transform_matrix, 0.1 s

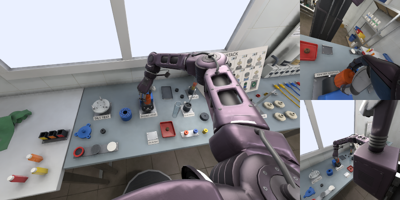R 507 -129 134, 0 0 -100, -60 80 0, 37, tips 13 12 104, 20 63 105, 5 60 106, -9 34 56, -18 33 50. Base. Head -18 52. Camera 123 -25 618, 58 -19 -79, -31 -95 0
matrix: -0.802 -0.598 0.003 0.507 -0.598 0.802 -0.003 -0.129 -0.001 -0.004 -1.000 0.134; gripper: 0.037; thumb: 0.013 0.012 0.104; index: 0.020 0.063 0.105; middle: 0.005 0.060 0.106; ring: -0.009 0.034 0.056; little: -0.018 0.033 0.050
base: 0.000 0.000 0.000
head: -0.313 0.907

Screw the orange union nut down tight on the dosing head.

matrix: -0.941 -0.337 0.001 0.507 -0.337 0.941 -0.003 -0.130 0.000 -0.003 -1.000 0.133; gripper: 0.019; thumb: 0.015 0.034 0.100; index: 0.019 0.052 0.103; middle: 0.005 0.051 0.103; ring: -0.009 0.034 0.054; little: -0.018 0.033 0.048
head: -0.312 0.906
